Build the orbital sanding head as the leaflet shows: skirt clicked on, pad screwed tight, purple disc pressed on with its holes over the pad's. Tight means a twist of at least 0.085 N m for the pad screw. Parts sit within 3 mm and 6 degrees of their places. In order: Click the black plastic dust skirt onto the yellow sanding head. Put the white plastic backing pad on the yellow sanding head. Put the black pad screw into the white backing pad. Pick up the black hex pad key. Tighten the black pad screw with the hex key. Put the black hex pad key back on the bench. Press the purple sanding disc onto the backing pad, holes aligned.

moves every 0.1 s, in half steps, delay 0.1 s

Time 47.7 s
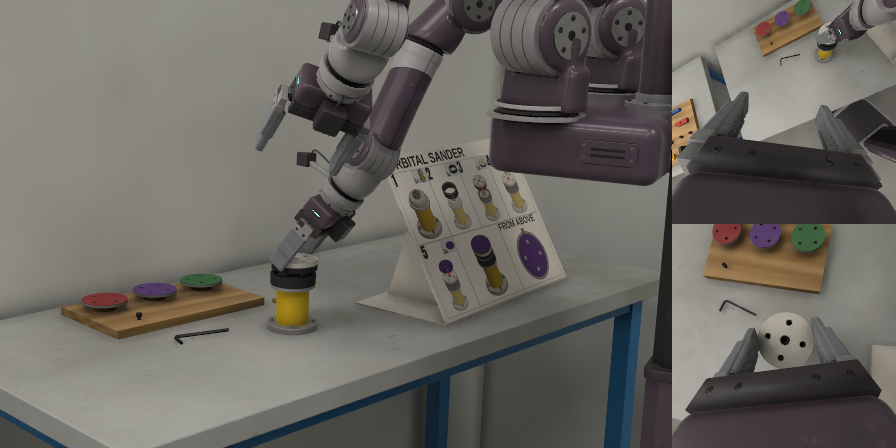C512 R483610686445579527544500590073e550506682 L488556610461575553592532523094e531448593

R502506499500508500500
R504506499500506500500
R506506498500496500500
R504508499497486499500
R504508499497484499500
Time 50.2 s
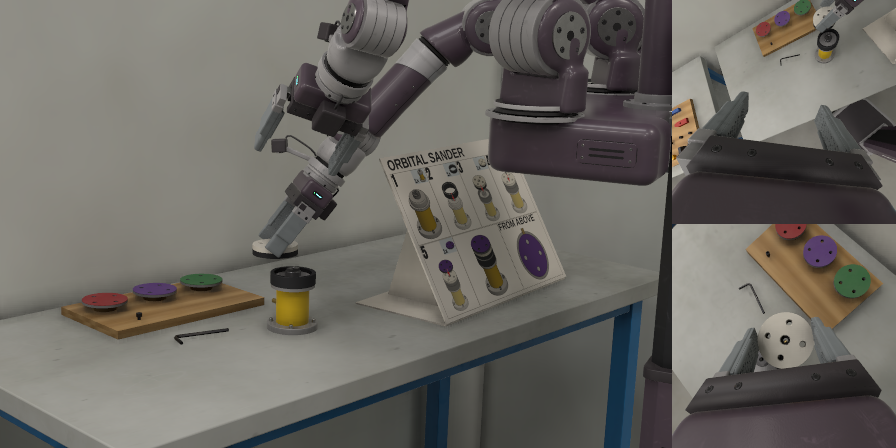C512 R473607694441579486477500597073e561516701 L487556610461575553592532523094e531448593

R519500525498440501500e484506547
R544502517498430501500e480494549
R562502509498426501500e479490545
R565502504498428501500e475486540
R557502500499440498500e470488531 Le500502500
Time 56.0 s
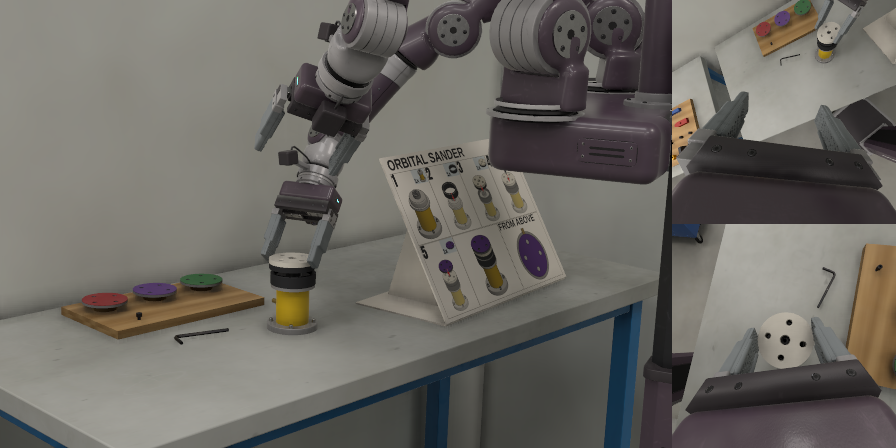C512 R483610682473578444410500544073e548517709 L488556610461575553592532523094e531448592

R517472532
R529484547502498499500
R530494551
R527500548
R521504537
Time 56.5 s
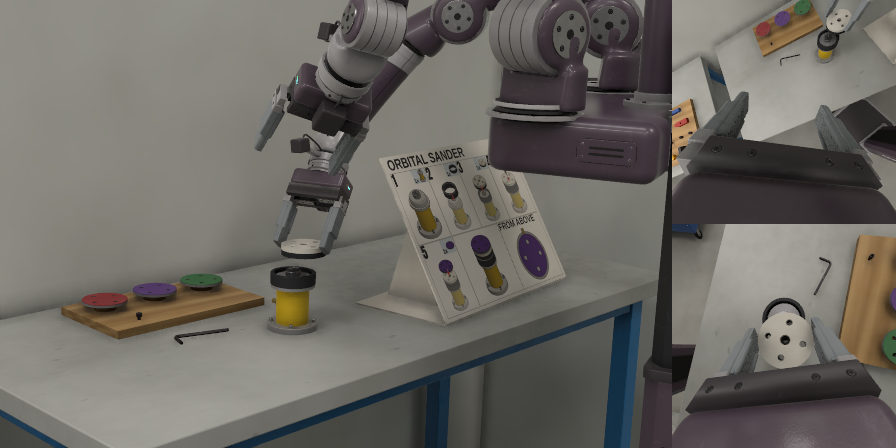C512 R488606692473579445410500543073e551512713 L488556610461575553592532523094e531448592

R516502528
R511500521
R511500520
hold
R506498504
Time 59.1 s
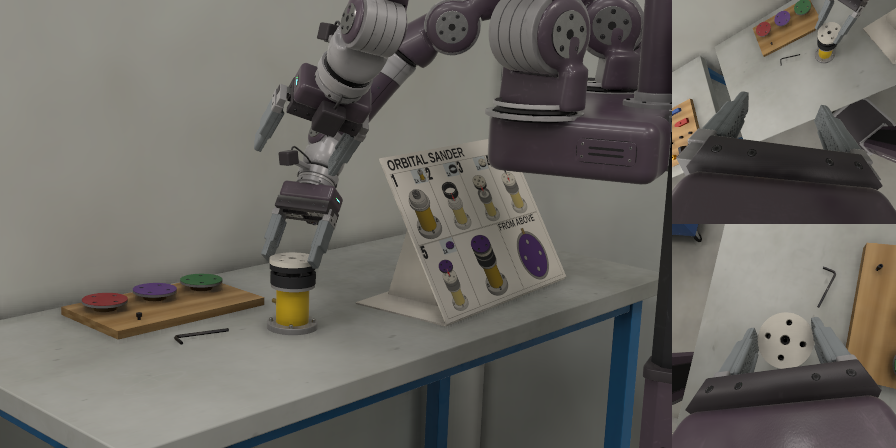C512 R483610682473578444410500544073e548516709 L487556610461575553592532523094e531448592

R504508501
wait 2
R505506503
hold
R503506503502496499500
hold
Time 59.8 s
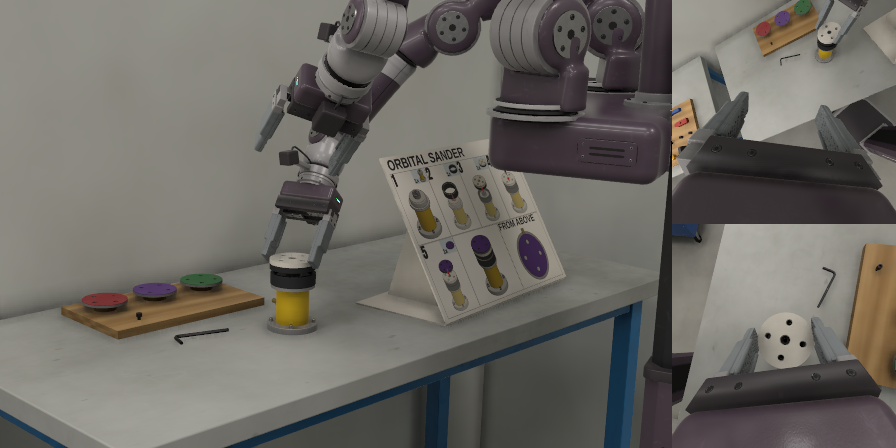C512 R483610682473578444410500544073e548516709 L487556610461575553592532523094e531448592

R501506502502502499500
R500506500502510499500
R501506497502504499500
R505506496500494500500
R508506497500496500500
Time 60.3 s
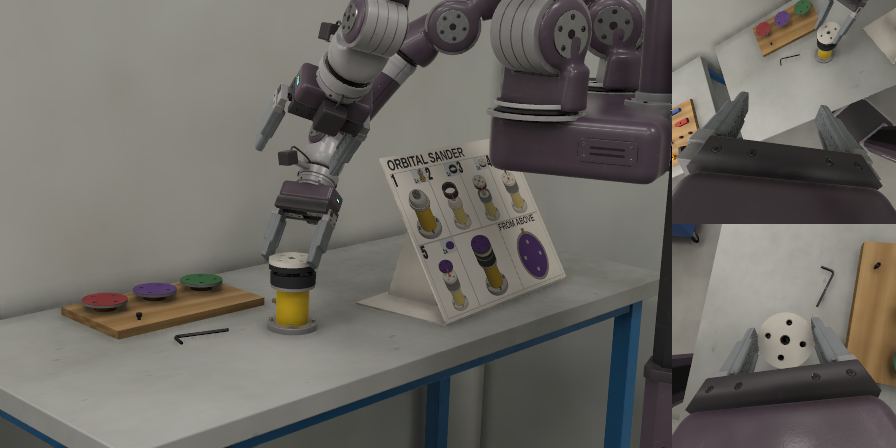C512 R482610682472579445411500545073e548516709 L488556610461575553592532523094e531448592

R508506499500508500500
R509506501502506499500e509504497
R509506503501496497500
R507506502499486498500
R506508500500484500500
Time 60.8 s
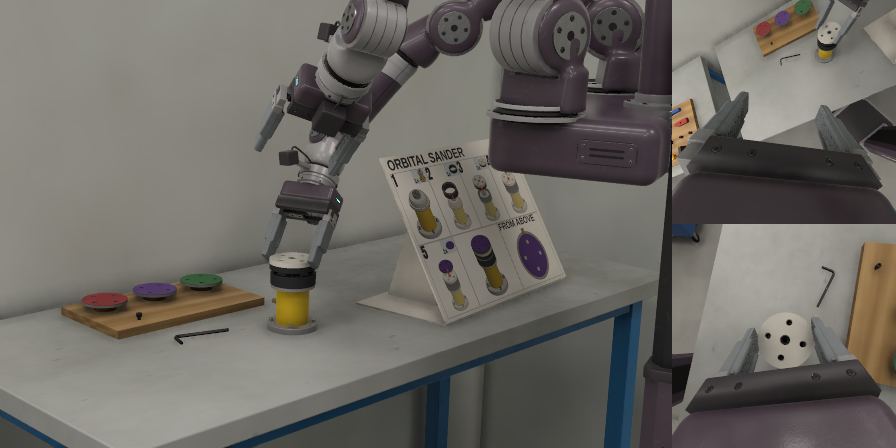C512 R483610682473579445410500544073e548517709 L487556610461575553592532523094e531448593

R502508499502504499500
R501508502502526499500
R503508501502516499500
R506508500502494499500
hold
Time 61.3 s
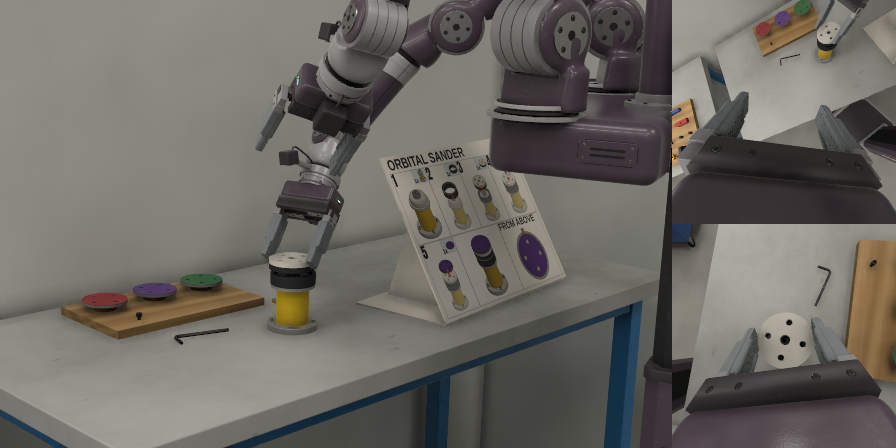C512 R482610682470579446412500548073e549516708 L488556610461575553592532523094e531448593

hold
R506508500500498500500
hold
hold
R506502500
R507498502
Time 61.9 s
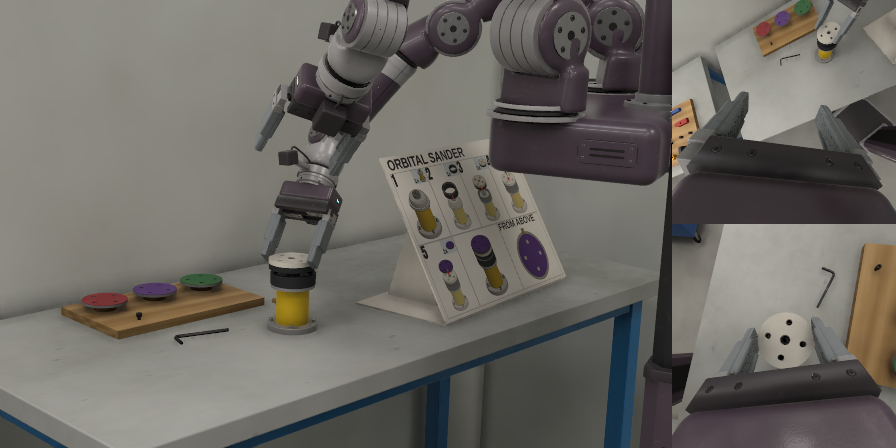C512 R482610682472578445410500545073e548517709 L488556610461575553592532523094e531448593

R507496502
hold
hold
hold
R503496501
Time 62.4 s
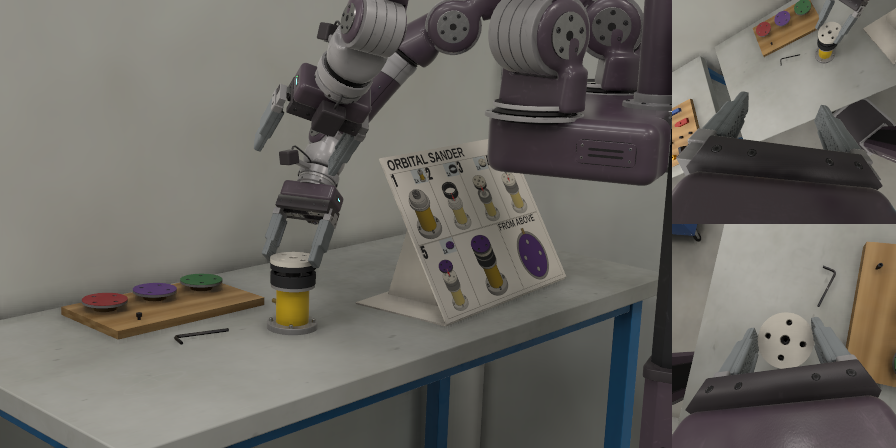C512 R483609682473579445410500544073e548516709 L487556610461575553592532523094e531448593

hold
hold
R502500499
R502502499
R502506499
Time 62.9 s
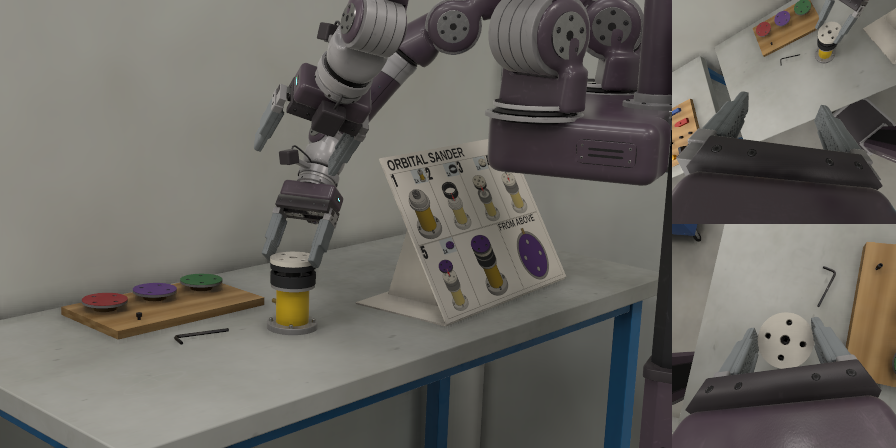C512 R483609682473579445410500544073e548516709 L487556610461575553592532523094e531448593

R503508501
hold
R503510501
hold
hold
R506494500503512495500
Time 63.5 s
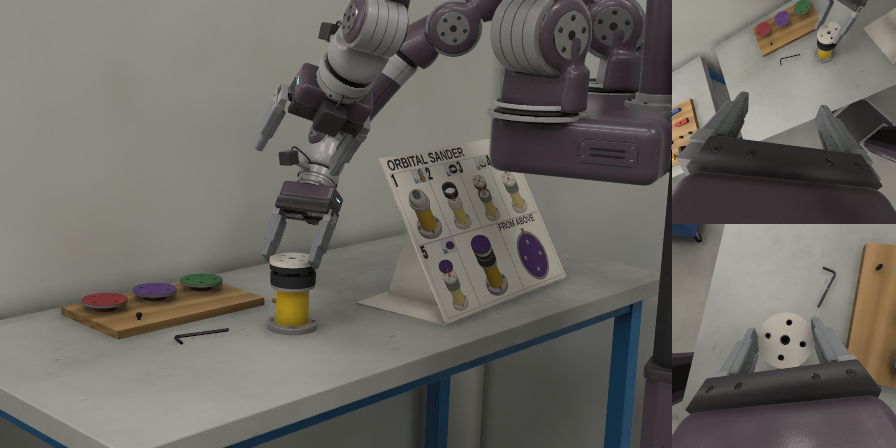C512 R483610682473578444410500544073e548517709 L488556610461575553592532523094e531448593

R510480499505528490500
R515476495508552485500
R523484494510572480500
R529494492511582482500
R529496492510586486500
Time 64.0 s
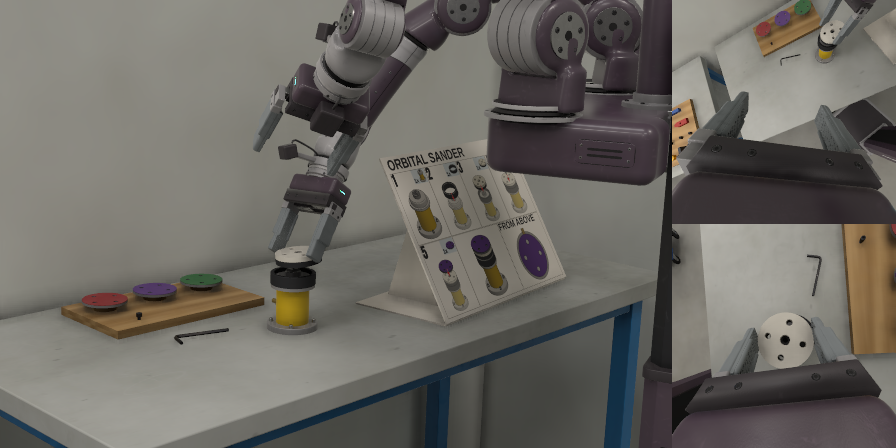C512 R485607681465584459431506572073e552506704 L487556610461575553592532523094e531448593

R528500495511586494500
R526500496511586501500
R528500497510584509500
R530498496510582516500e532510439
R528496497508574523500e518512439
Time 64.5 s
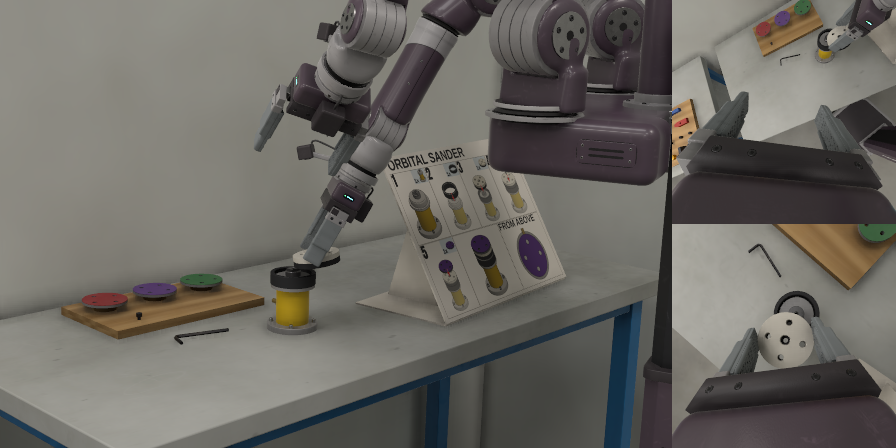C512 R492607680451587499500501600073e560501690 L487556610461575553592532523094e531448593

R523496494506562525500e504512442
R521498493504538518500e502510457
R516498492503516508500e499500477 Le505502503
R511500496e499498490
hold
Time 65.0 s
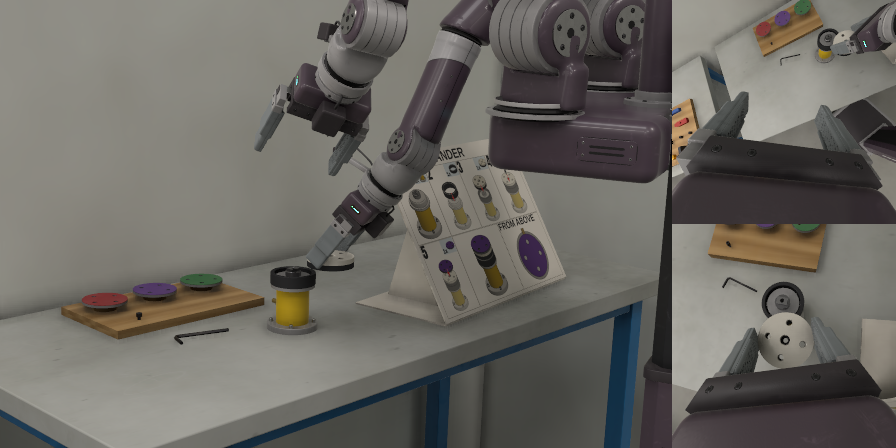C512 R497607678444579527543500590073e562502679 L487556610461575553592532523094e531448593

hold
R502498499
hold
hold
hold
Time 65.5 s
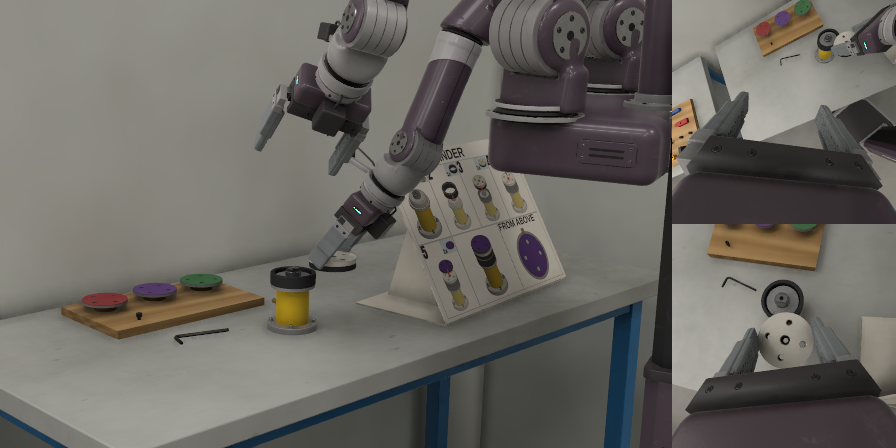C512 R498607678445579527544500590073e562502678 L487556610461575553592532523094e531448593

hold
R479498513
R456498525
R445500531
R450498527
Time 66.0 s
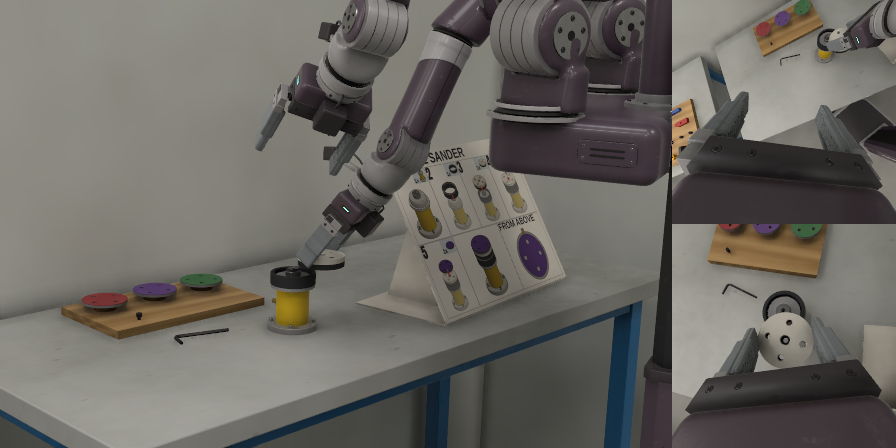C512 R492607681445579527544500590073e559503679 L488556610461575553592532523094e531448593

R459498522
R470496518
R481500513
R490504508
R497508503
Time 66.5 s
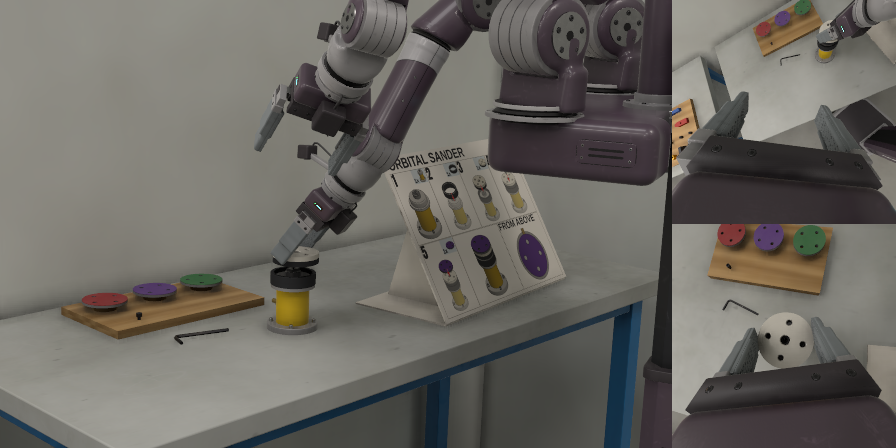C512 R483607685445579527544500590073e553505683 L487556610461575553592532523094e531448593

R501510502
R503506501
hold
hold
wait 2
R503502501
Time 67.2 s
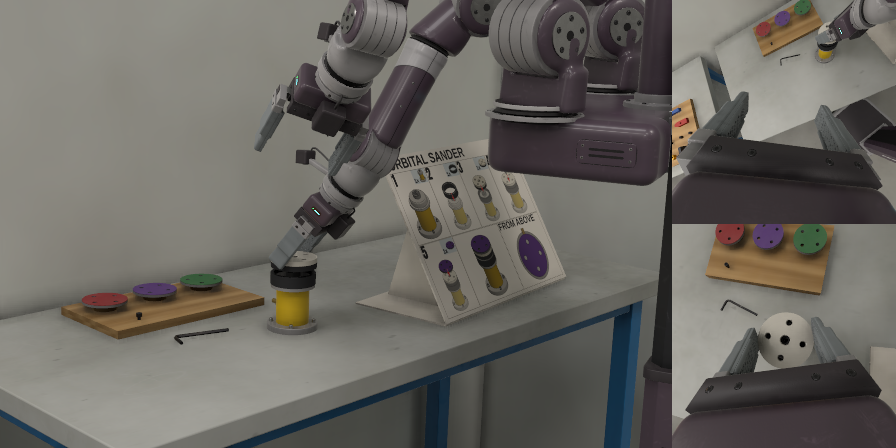C512 R482609686445579527543500590073e553508683 L487556610461575553592532523094e531448593

R503506501
R503506501
R503508501
hold
hold
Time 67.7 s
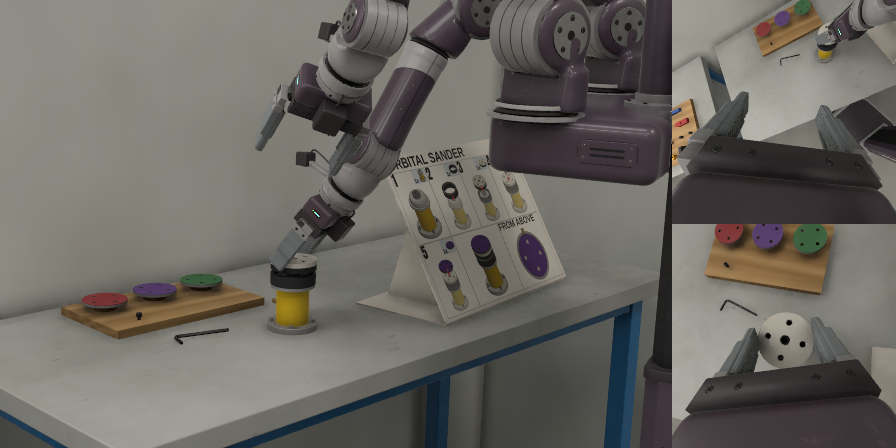C512 R482610686444578527544500590073e553508683 L488556610461575553592532523094e531448593

hold
R503502503
R506498504
hold
hold
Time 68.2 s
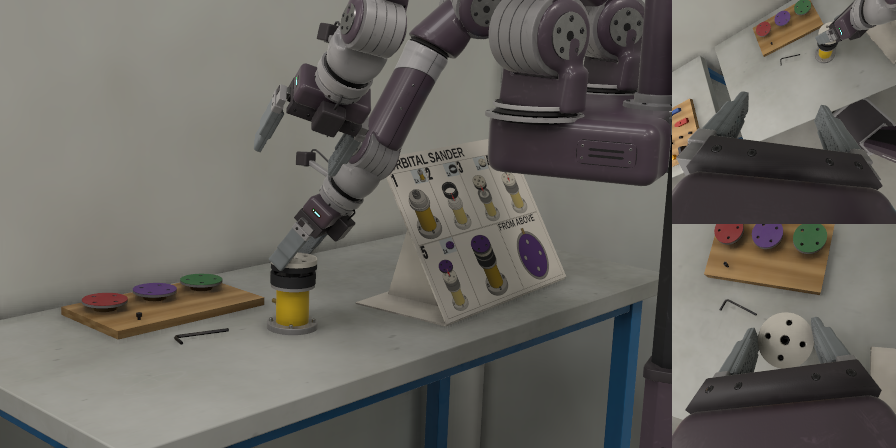C512 R482610686445579527543500590073e553508683 L487556610461575553592532523094e531448593

R503502501
R503506501
R503508501
hold
hold
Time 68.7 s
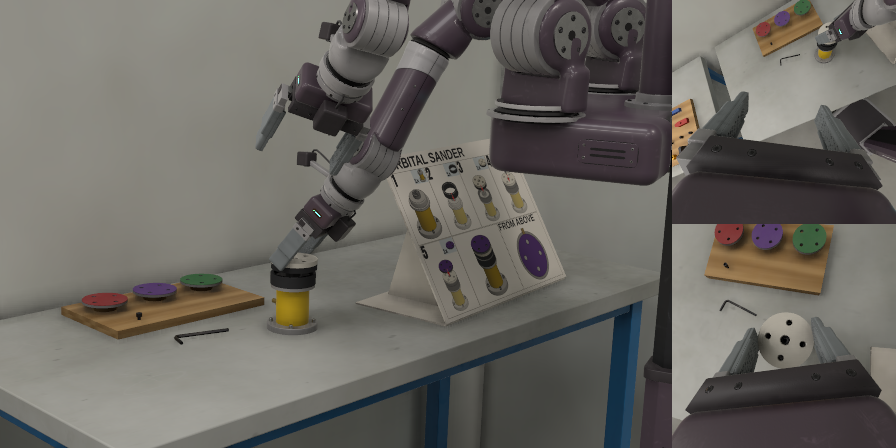C512 R482610686444578527544500590073e553509683 L488556610461575553592532523094e531448593

R503488501 L495514516505496490500
R502468499497500499500 L492530532512490479500
R499454496487506500500 L491538541516486473500
R501460496477512501500 L491540543516486473500
R500464494469518502500 L494542546518486471500
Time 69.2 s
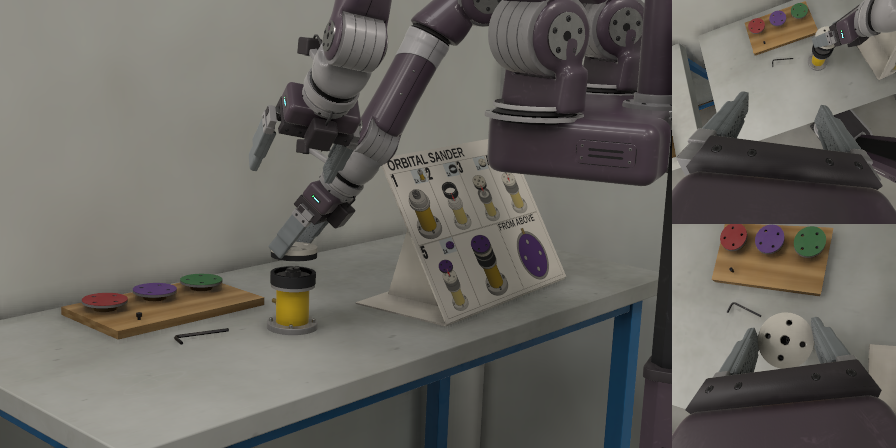C512 R482604685445580524546505589073e554503684 L485562616468576557594516531094e525452593

R500466494465520501500 L492542547517484469500
R501466491465520501500 L492542547519484468500
R499466490465518501500 L491542547520484470500
R498466488465518501500 L490542546518484471500
R498464488465518503500 L491542547518484471500
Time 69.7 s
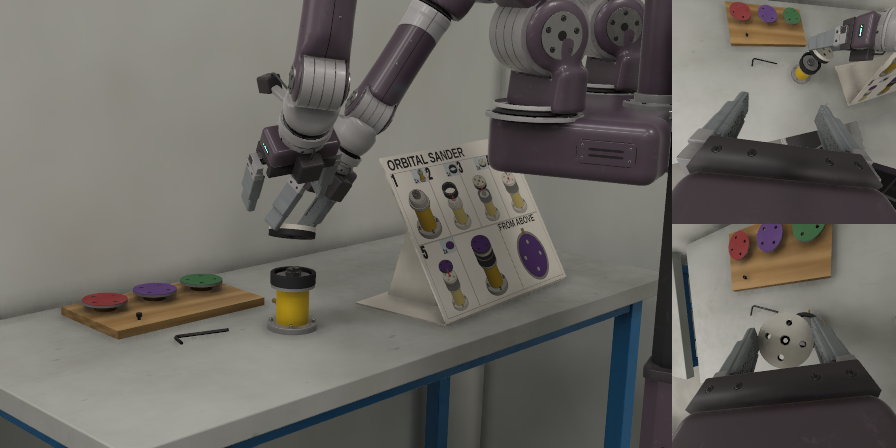C512 R482596683446584508559531574073e556495688 L483574628481573566589484543094e511463595

R498466488465520503500 L491542547519484468500
R499466490465520501500 L491542547519484468500
R496464489465518501500 L490542546518484471500
R498466488465518501500 L490540546518484471500
R498466488465518501500 L491536543518486473500
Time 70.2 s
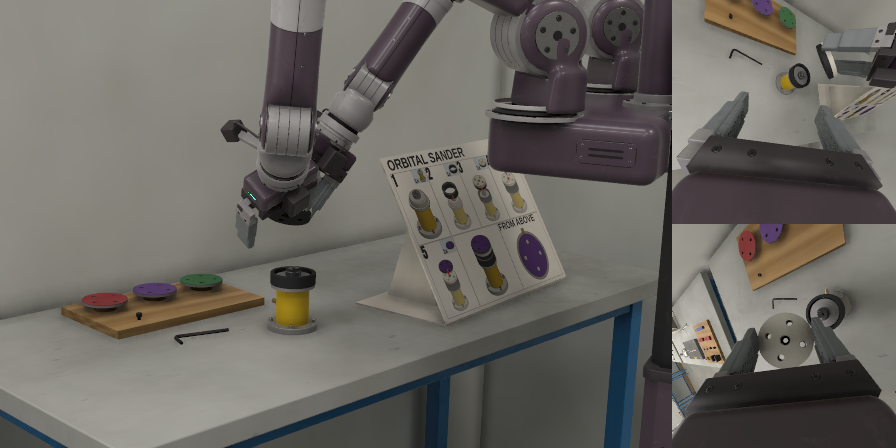C512 R480587680444582491569552550073e558488692 L480586640492566575573453550094e499478599

R498464488465518503500 L492532539515486476500
R499464490465518503500 L492528532511490482500
R497464491467518503500 L494522525507492489500
R497464491473514501500 L497514516
R497468491479510501500 L501504508502498499500
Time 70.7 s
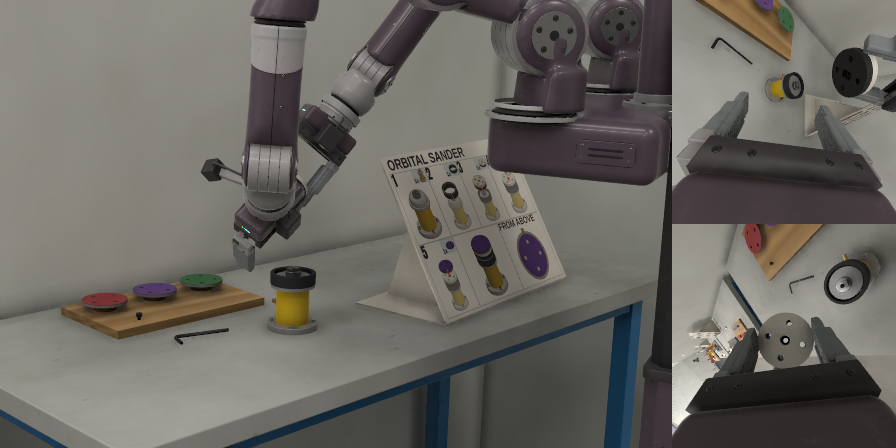C512 R479578677440576476574564519073e561484696 L477593648496559581559436550094e492491603

R500478494487506500500
hold
hold
hold
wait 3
L506496500
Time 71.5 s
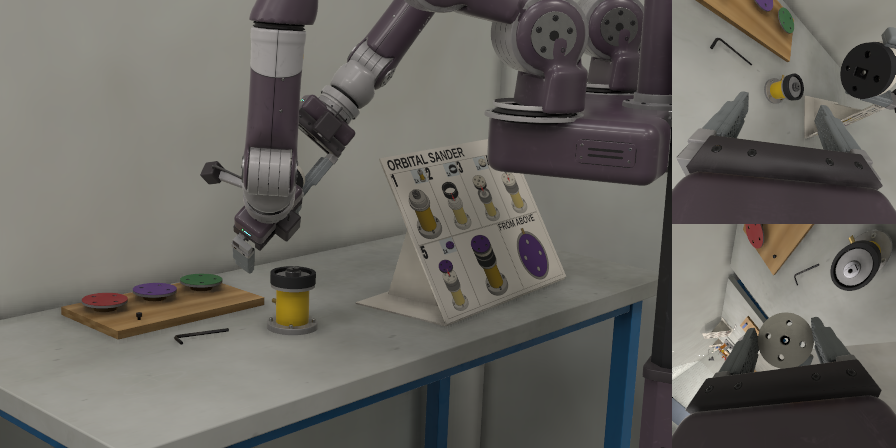C512 R478575675439574473575566512073e561481696 L477594649495559581559436550094e492492603

hold
hold
hold
R508512512515470514500e500518513 Le498502501
R514528523528438527500
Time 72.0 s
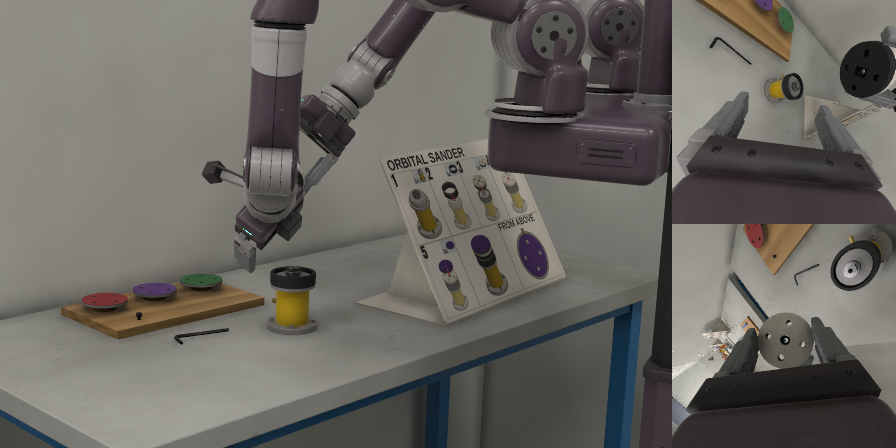C512 R478575675439574472574566514073e561481696 L477594649495559581559436550094e492491603

R518540530537420534500
R519540532537418536500 L503496503
R522544533540414537500
R522544533540414537500
R522544533540414537500
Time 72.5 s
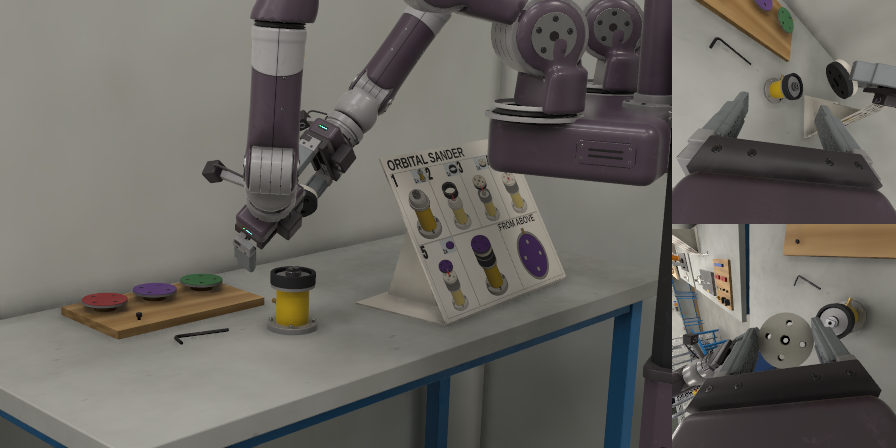C512 R482586683444568453518565574073e560492705 L477593649495559581559436550094e492491603

R524544534540414537500
R524544534539416535500
R525548536539414535500e486552528 Le498502501
R523546537539418535500
R521542537537422534500
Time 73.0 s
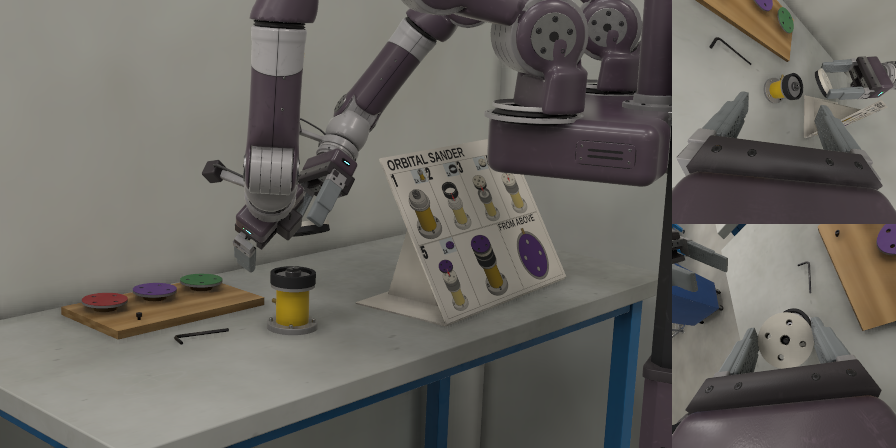C512 R487598692463572441439529574073e555505714 L477593649495559581559436550094e492491603

R516534530530434528500
R515528525524450521500
R512520517515472512500
R508512512506490506500
R506506506
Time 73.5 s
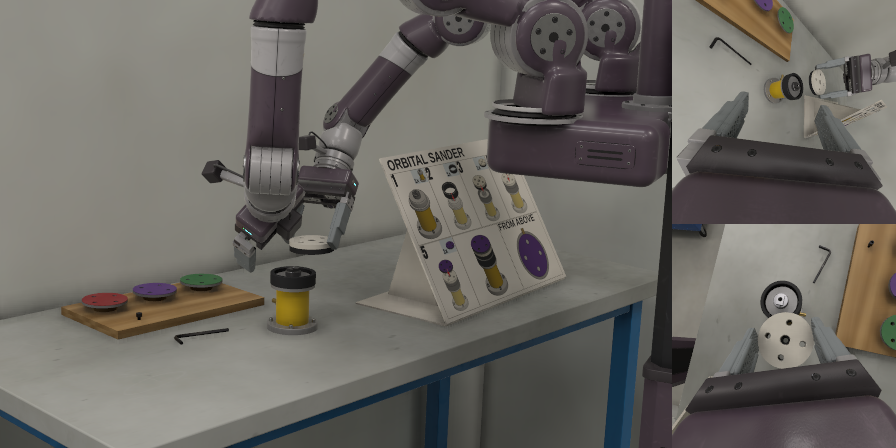C512 R490606698475579444409501542073e553513717 L477593649495559581559436550094e492491603

R503502503500500500500
hold
R503498501
hold
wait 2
R492496477499500496500
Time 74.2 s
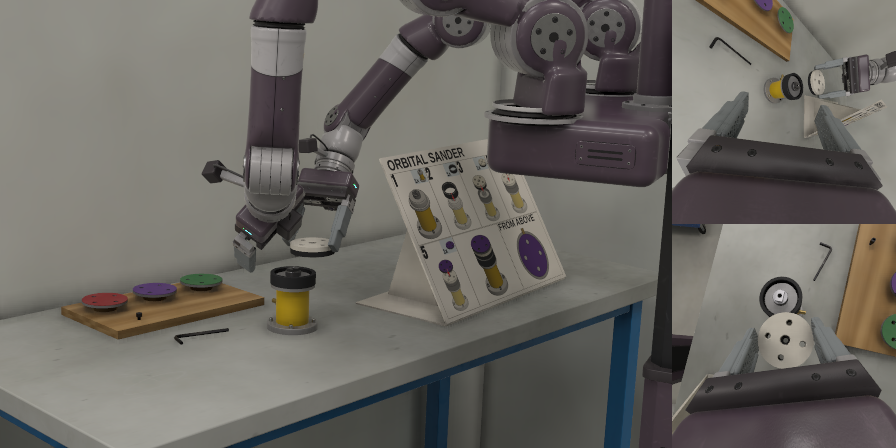C512 R490607699475579444409501541073e553514718 L477593649495559581559436550094e492491603

R481496456497500492500
R475496445499500492500
R474496448499502492500
R479496456498502494500
R487496467498500494500
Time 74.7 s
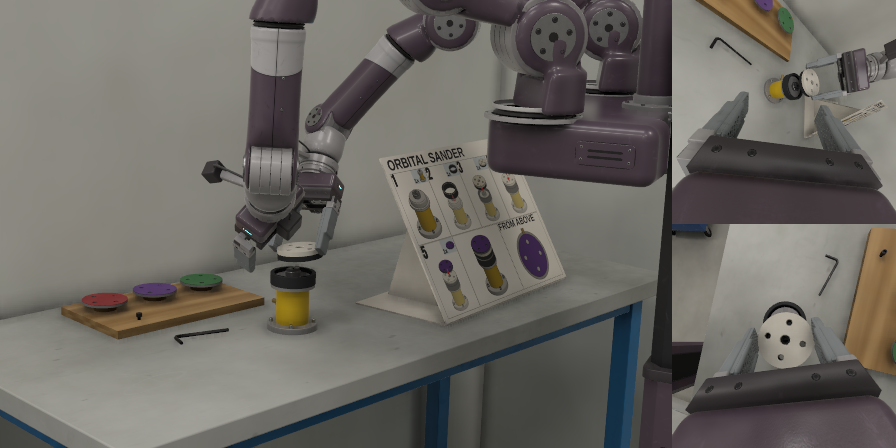C512 R485607687481580443409508542073e548515713 L477593649495559581559436550094e492491603

R490498476499500496500
R494500481
R499506490e486504496
R499508498e487506500
R503512501e494514502 Le498502501
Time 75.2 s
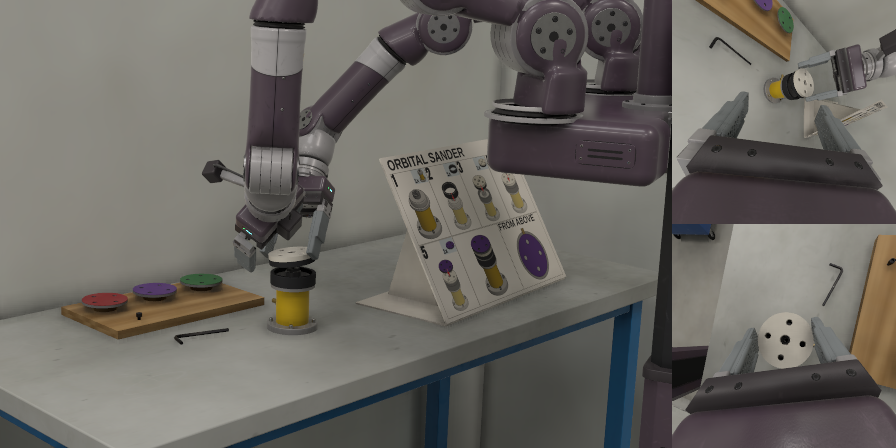C512 R482607682483580442410510542073e545516710 L477593649495559581559436550094e492491603

R503512501
R504508501
hold
R506502500
hold
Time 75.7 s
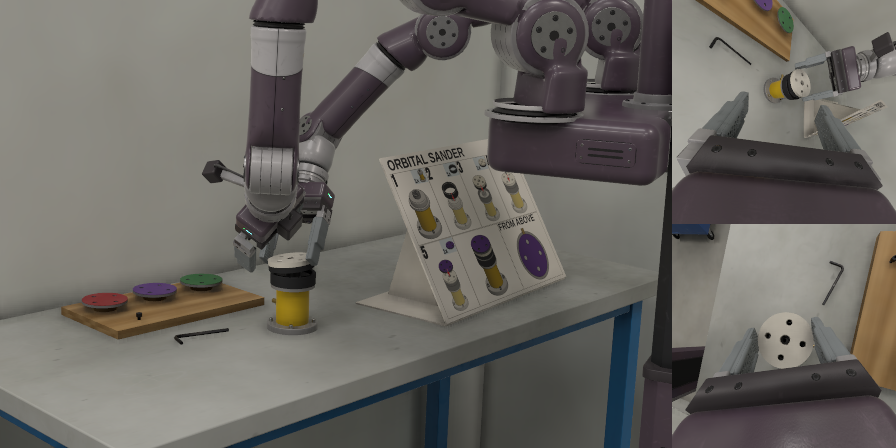C512 R482610682482580442410510542073e544518710 L477593649495559581559436550094e491491603

R509504501
R511504501500500500500
R511506501501500504500
R510506499503500508500
R508506499504500511500
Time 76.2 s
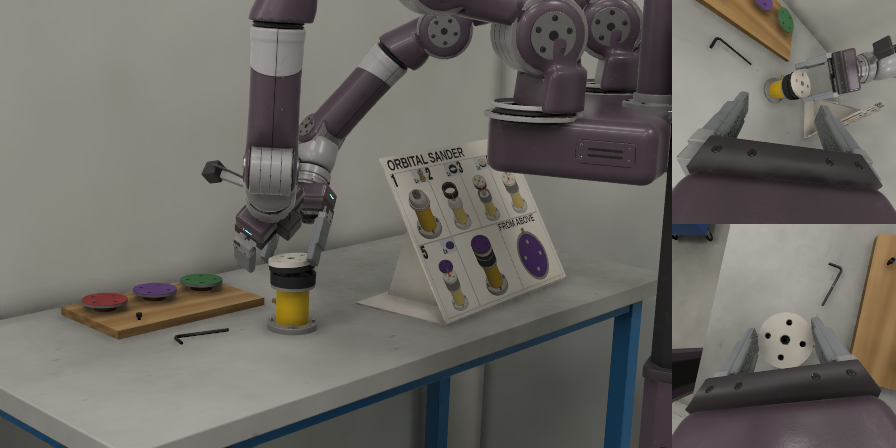C512 R482610682479579442410507542073e545518710 L477593649495559581559436550094e491491603

R506508500504498511500
hold
R506510500503500501500
hold
hold
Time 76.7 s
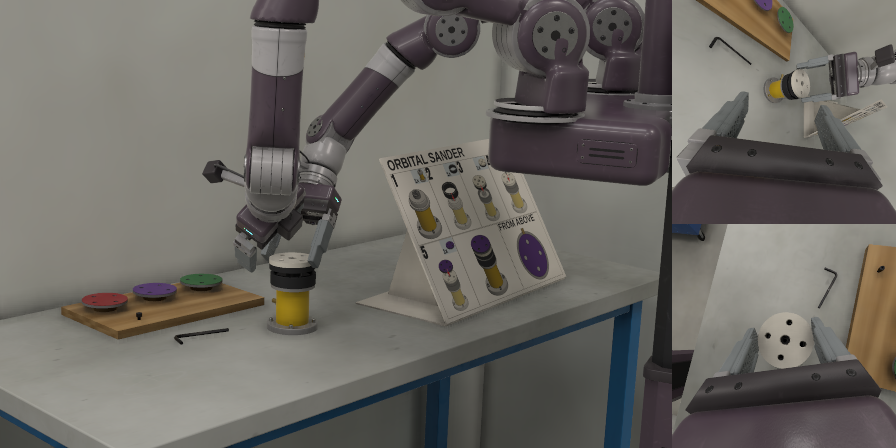C512 R483610682474578444409500542073e548517709 L477593649495559581559436550094e491491603

hold
R506502500
R508494499
R506492500 L503498501
R504492499
hold
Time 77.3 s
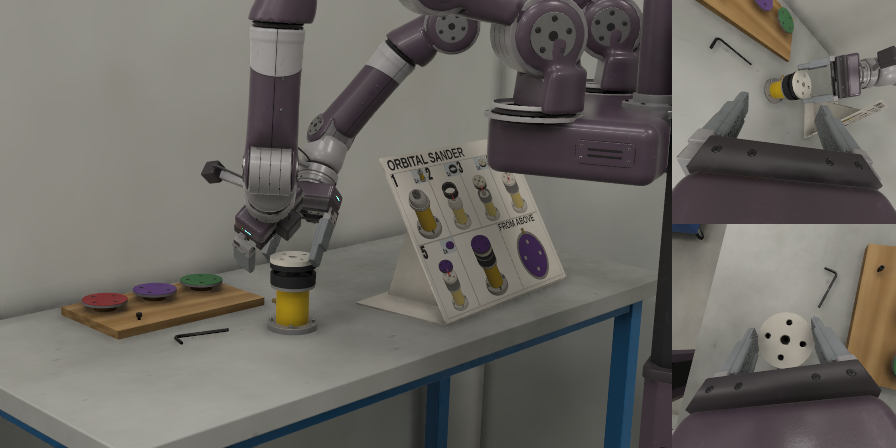C512 R483609682474579444409500542073e548516709 L477594649495559581559436550094e491491603

hold
hold
hold
R503500501
R503504501
R504508501
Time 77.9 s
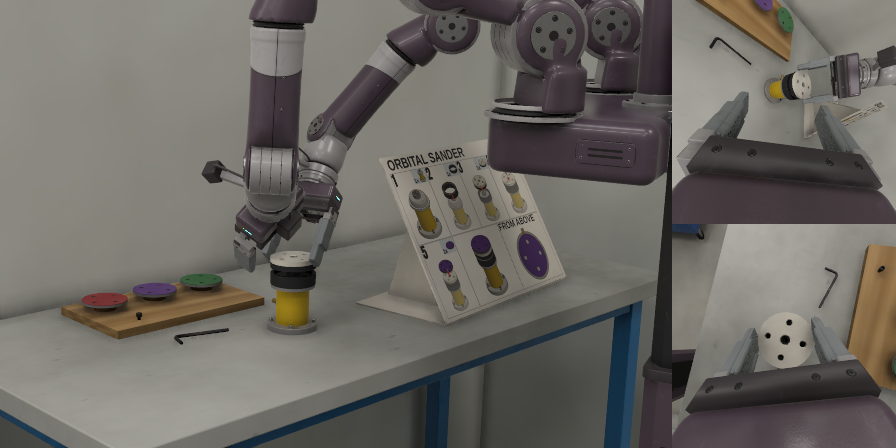C512 R483609682474579444409500542073e548516709 L477593649495559581559436550094e491491603

R504508501
R504506501
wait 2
R503502501
R503504501
R503506501
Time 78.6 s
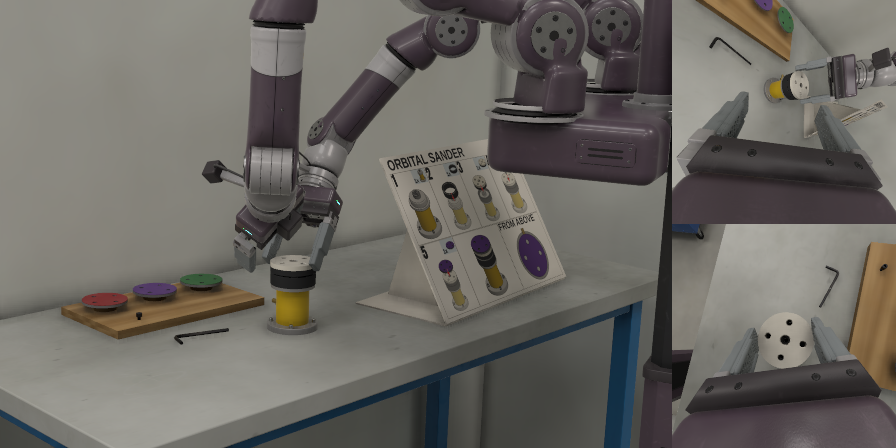C512 R483611682474579444409500542073e548517709 L477593649495559581559436550094e491491603

hold
hold
R503506501501500497521
hold
R503504501500500500500
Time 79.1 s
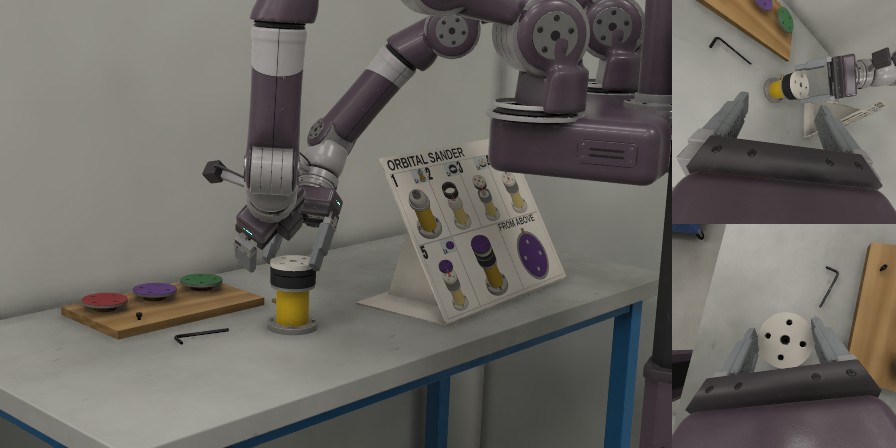C512 R483611682474579444409500542082e548518709 L477593649495559581559436550094e491491603

hold
R505488503
R506474504
R509466514
R515464527
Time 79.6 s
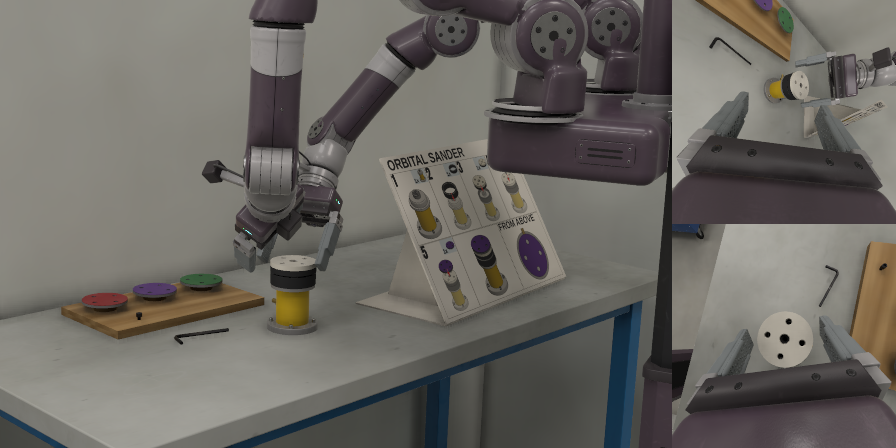C512 R483610682474579444409500542094e548516709 L477593649495559581559436550094e491491603

R518466536
R520470540
R517478532
R512488517
hold
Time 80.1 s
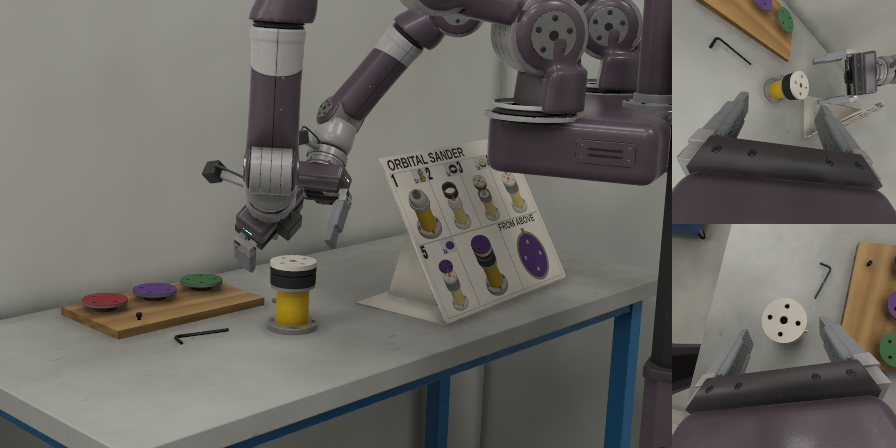C512 R487602690474579444409500542094e551509713 L477593649495559581559436550094e491491603

R503498501
hold
hold
hold
B502503500
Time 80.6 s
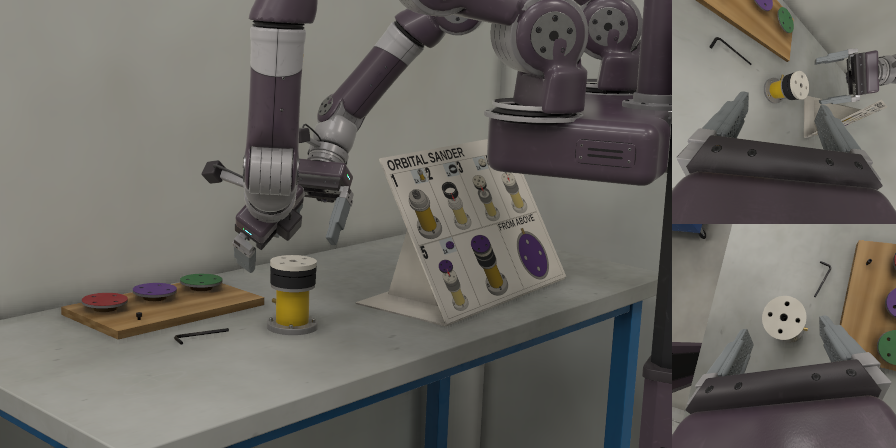C512 R487602691474579444409500542094e551508714 L477593649495559581559436550094e491491603

B509513500
B518527500
B525538500
B528542500
B526539500
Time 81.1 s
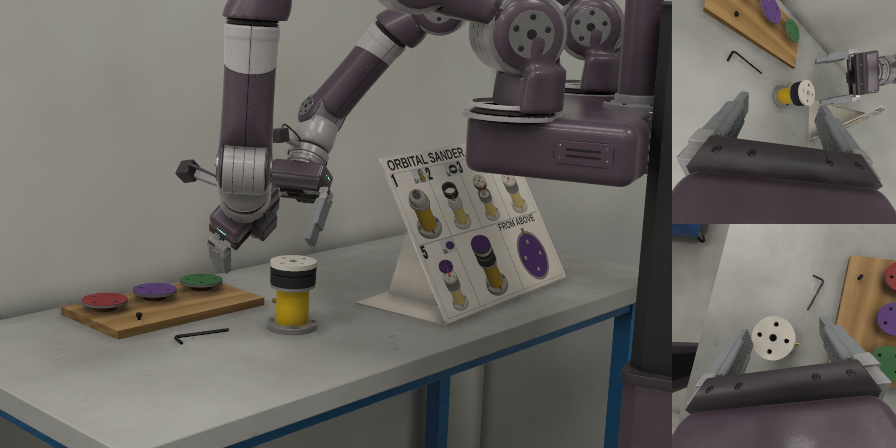C512 R476601684474579444409500542094e541509708 L466593643495559581559436550094e481491598

B519529500
B510515500
hold
hold
hold
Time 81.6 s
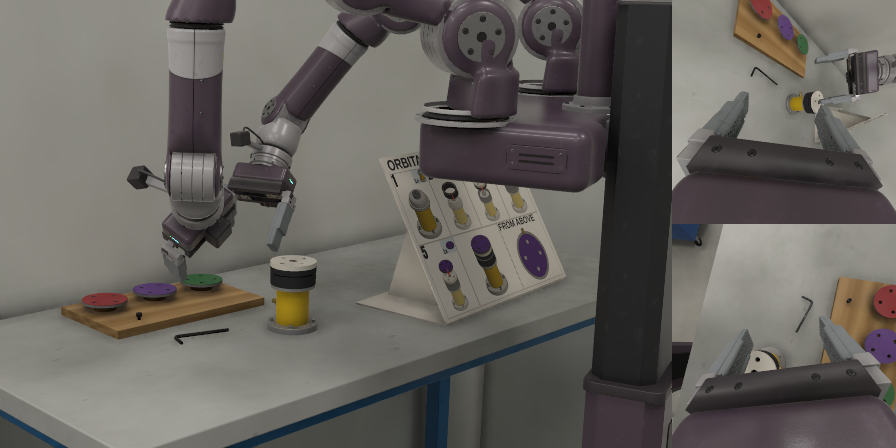C512 R465602678474579444409500542094e529508701 L455593636495559581559436550094e469490591

hold
hold
hold
hold
hold
